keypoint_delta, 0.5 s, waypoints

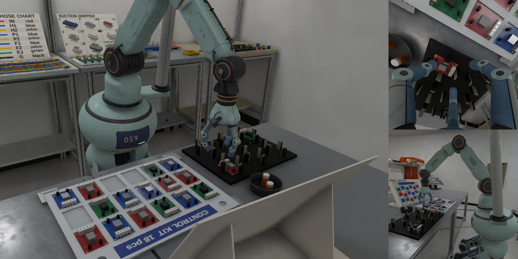R 114 451 894, 0 100 -1, -56 1 83, 73, tips 0 -44 147, 38 22 147, -39 22 147. Base. Camera 528, 2 40 91, 100 -5 0

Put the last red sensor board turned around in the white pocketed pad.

R520504520510499500494499500t500499500i500500500m499500500 B500500500
